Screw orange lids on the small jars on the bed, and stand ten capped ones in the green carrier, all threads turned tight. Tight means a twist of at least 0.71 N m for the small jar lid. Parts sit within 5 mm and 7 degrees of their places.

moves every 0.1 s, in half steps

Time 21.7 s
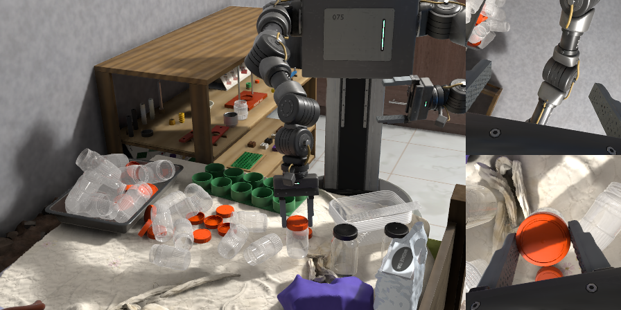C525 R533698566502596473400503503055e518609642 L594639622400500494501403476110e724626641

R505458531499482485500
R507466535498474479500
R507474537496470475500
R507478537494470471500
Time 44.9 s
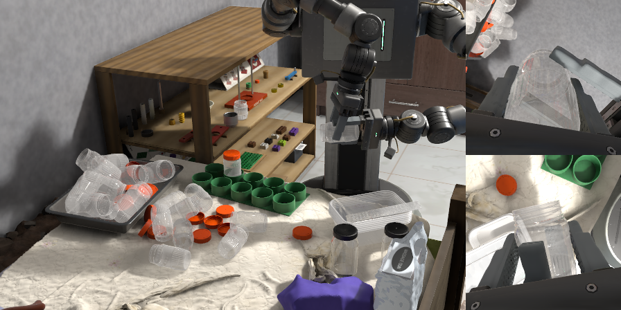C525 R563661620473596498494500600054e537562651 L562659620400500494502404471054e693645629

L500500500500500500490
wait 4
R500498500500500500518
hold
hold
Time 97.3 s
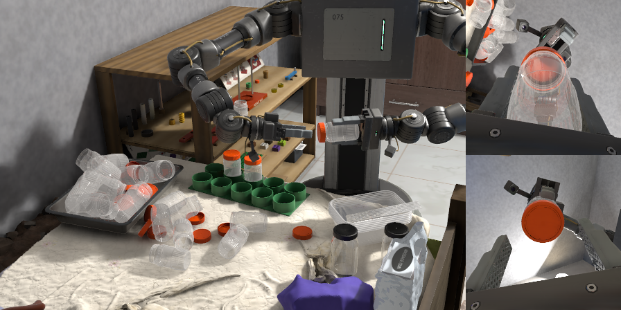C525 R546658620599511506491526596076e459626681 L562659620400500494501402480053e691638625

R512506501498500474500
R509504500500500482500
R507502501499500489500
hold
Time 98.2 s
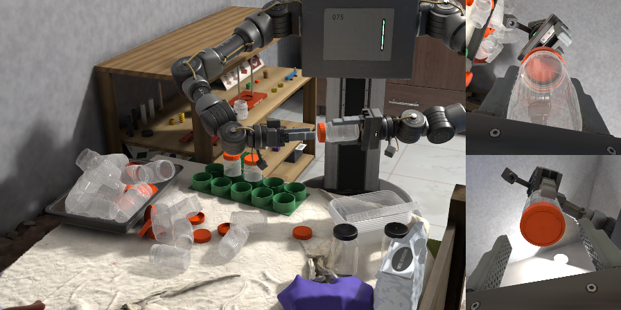C525 R550659620600500506494528596076e461634682 L562659620400500494501402480053e691638625

R537498501
R535500502
R526500502
hold
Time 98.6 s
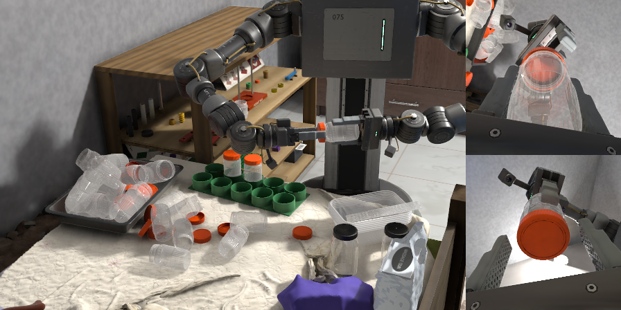C525 R556658620600500506494528596076e463635680 L562659620400500494501402480053e691638625

hold
R500500500
R500500500500500500460
R500500500500500500460
R500500500500500500460
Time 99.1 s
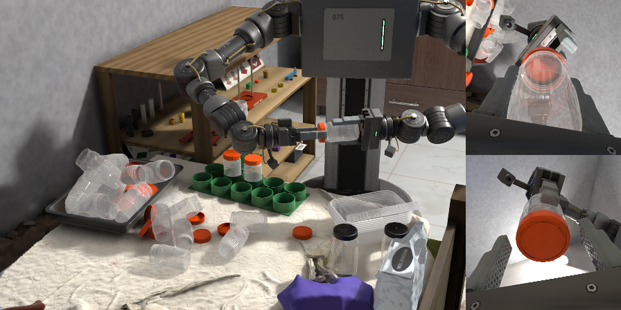C525 R557658620600500506494528596074e463635680 L562659620400500494501402480053e691638625

R500500500500500500460
R500500500500500500460
R500500500500500500490
R500500500507500501490 L500500500487500500500
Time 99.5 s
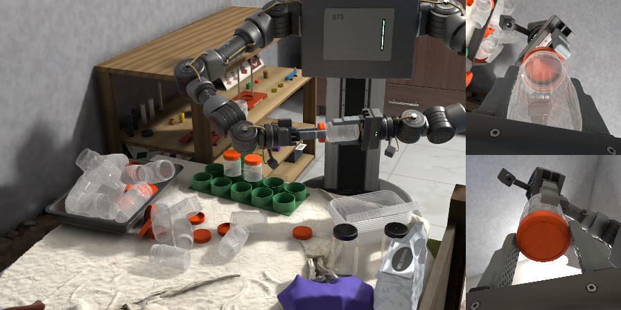C525 R557658620600500506494528596055e463635680 L562659620400500494501402480053e691638625

R500500500521500501490 L500500500461500498500e495490496
R500500500537500501500 L501500502433500496500
R500500500550500501500 L500498500410500494500e493480490
R500500500557500502500 L500500500396500495500
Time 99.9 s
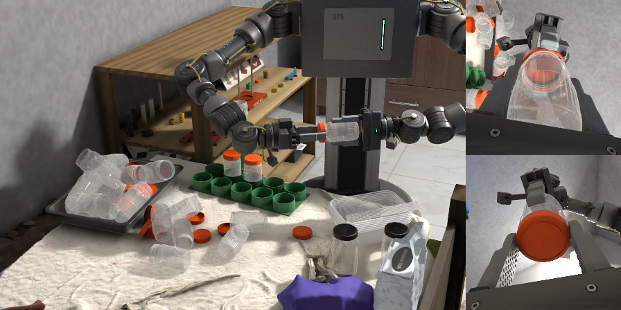C525 R557658620600500506494505600055e464637680 L562659620400500494499403523053e690636624

R500500500560500503500 L500498500389500494500e491482491
R500500500560500503500 L500500500391500493500
R500500500561500505500 L500500500389500494500e490478489
R500500500559500506500 L500500500392500495500
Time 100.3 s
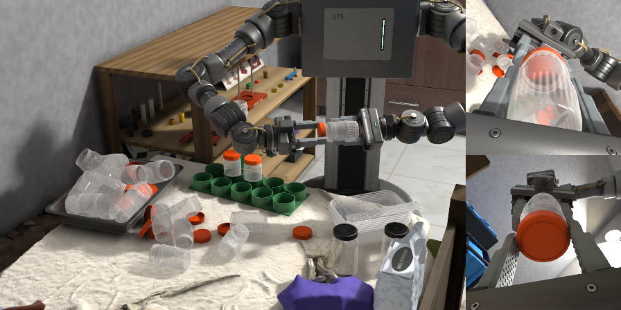C525 R557658620600499506494462592055e465639680 L562658620400500495496448585053e688632622

R500500500558500504500 L500500500392498495500
R500500500558500504500 L500500500391498493500e492484493
R500500500558502504500 L500500500391498493500
R500500500558502504500 L500500500391498493500e487480491
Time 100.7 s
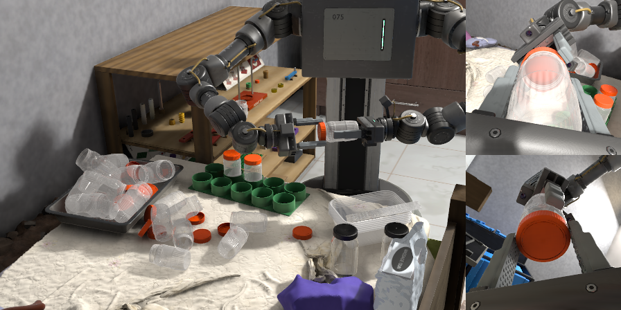C525 R557658620600500506495427569055e466642680 L562659620400500495495523597053e686629621

R500500500560502503500 L500500500389498494500
R500500500560500503500 L500498500391498493500e487478491
R500500500560500503500 L500500500391498493500
R500500500558500504500 L500500500392500495500e500500500
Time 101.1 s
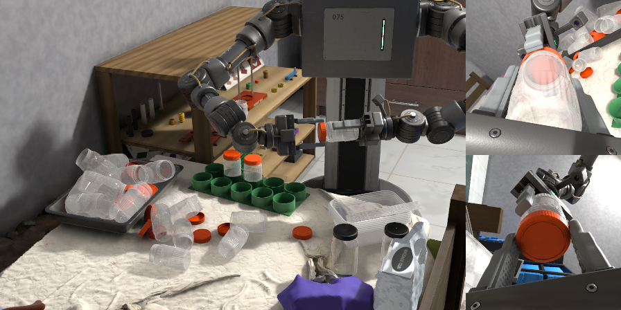C525 R557658620600500506497407537055e467644681 L562658620400500494497580560053e684625619

R500500500558502504500 L500500500392500495500
R500500500560500503500 L502500499389500494500
R498500501560500503500e503506501 L500498500389500494500e500500500
R498500501558500504500 L500500500391500493500
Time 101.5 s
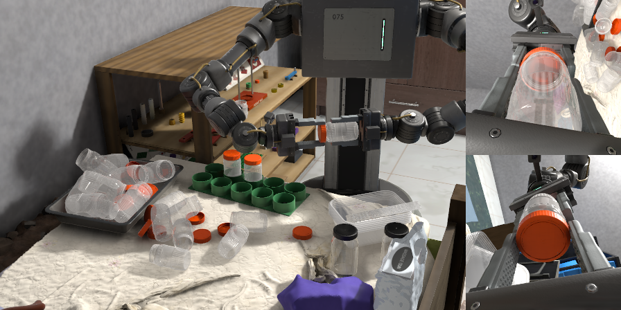C525 R557658620600500505500401489055e468647681 L561659620400500494502597476053e684626619

R500500500558500504500 L501500502392500495500
R500500500553498502500 L502500499402500494500e503502501
R498500501544500502500 L500500500419500494500
R500500500532500502500 L502500499440500497500
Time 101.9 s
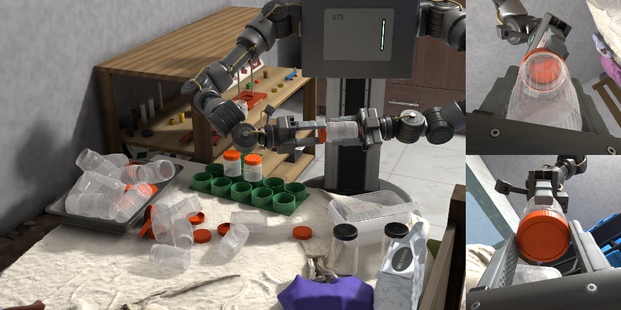C525 R557659620600499505502411454055e470649681 L561659620400500494505560420053e684626619

R498498501525500501500 L503498501454500499500
R500498500516500501500 L502500499470500498500
R498500501510500502500 L500500500
L500500500490500498500
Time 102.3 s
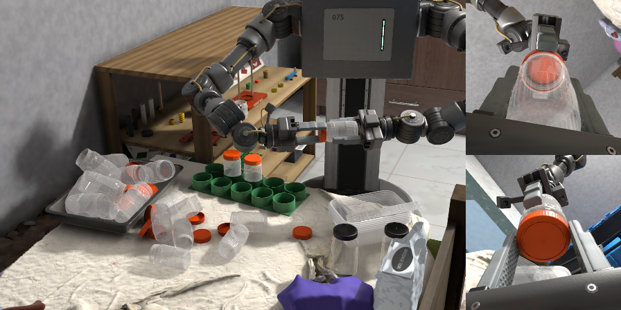C525 R557658620600500505503416446055e470649681 L561659620400500494505543410053e684626619

hold
hold
L502500499491500500523
hold
hold
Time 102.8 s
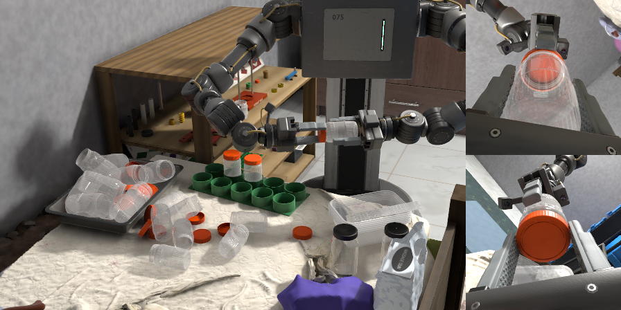C525 R557659620600500505503418444055e470649681 L561659620400500494505542409068e684626619

hold
hold
hold
R500498500486500498500 L507498501
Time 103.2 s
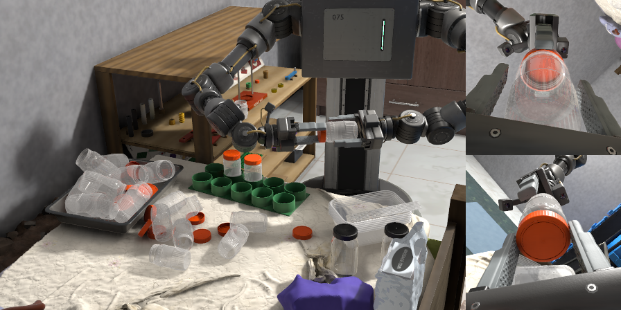C525 R557659620600500505503417444055e470649681 L562659620400500494505540408076e684626619

R500498500459500499500 L519498502
R500500500430500495500 L539500502
R502498499405500495500 L564502503e571506524
R503500501392500495500 L583500505
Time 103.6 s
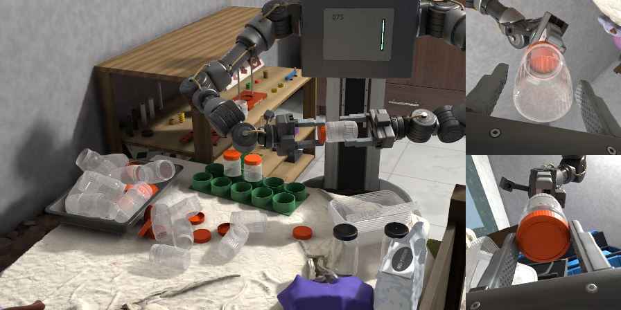C525 R557659620600499506500401485055e469647681 L569659621400500494505540408076e692625622

R501500502389500494500 L593500506
R498500501387500495500 L584500506e586500541
R497500499387500495500e484474499 L563500504e567504540
R500498500398500494500 L537500501514500502500e538500521
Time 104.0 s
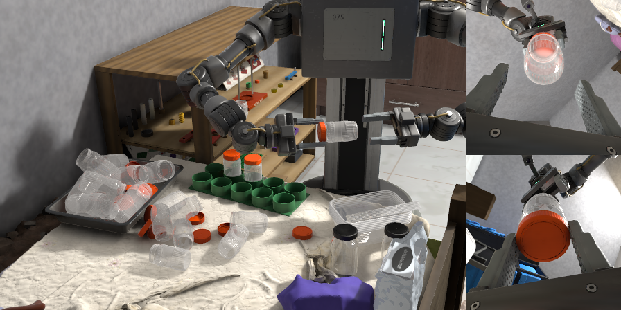C525 R557659620600500506496421562055e466642681 L586659622400500494505540408076e709626630

R500500500414500494500 L516498501541500501500e514500511
R496502505441500499500 L503500501569500503500e507504505
R489502510473500505500 L498500501593500506500
R479506520493500513500 L498500501606500506500
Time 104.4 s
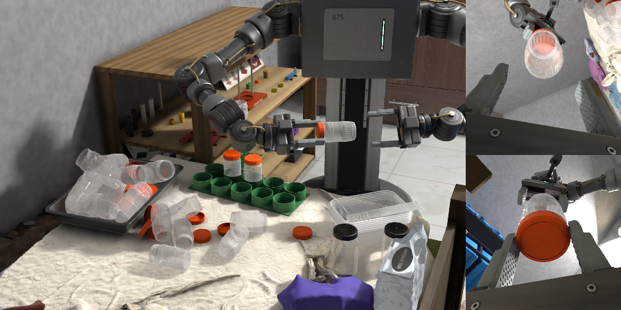C525 R555659621600503506496455589055e464639681 L588659622400500494503582443076e712627631

R464508532499500521500 L500498500611500506500e504502503
R450510543499500530500 L500500500613500505500
R441514555499500537500 L500500500611500506500
R435516558498500539500 L500500500611500506500e505508506
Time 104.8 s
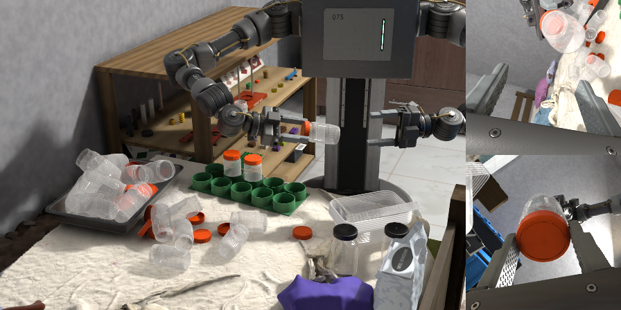C525 R545662631597525505506457590055e455629688 L588659622400500494499598519076e712628633

R433516559498500539500 L500498500613500505500
R432516560498498539500 L500500500613500505500e505506504
R430516561499498541500 L500502500614500507500
R431514558500498540500 L500500500612500508500e501506502
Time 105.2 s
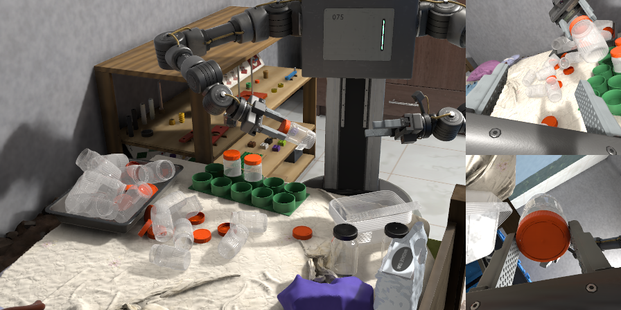C525 R530665643586551504518462591055e447617699 L588659622400500494495553585076e713630634

R431514558500500540500 L500498500611500506500
R431514558498500539500 L500498500610500504500
R429514559498498539500 L500500500611500506500
R429512559499498538500e486464543 L501500502611500506500e503508505
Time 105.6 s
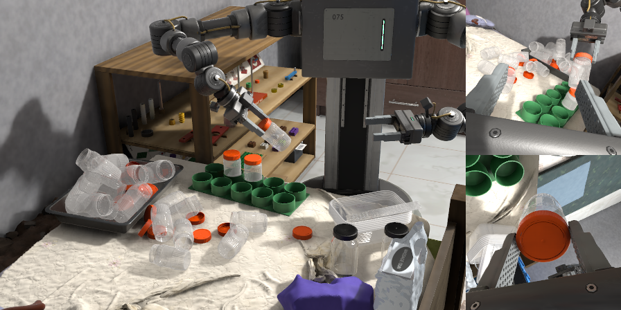C525 R515668655568573503528470591055e443610709 L588659622400500494494477597076e714632635

R430512556500500540500 L500500500613500505500
R428512557499500541500 L500500500613500505500e502504504
R428512557498500539500 L500500500611500506500
R426512558498500539500 L502500499614500507500e502506504
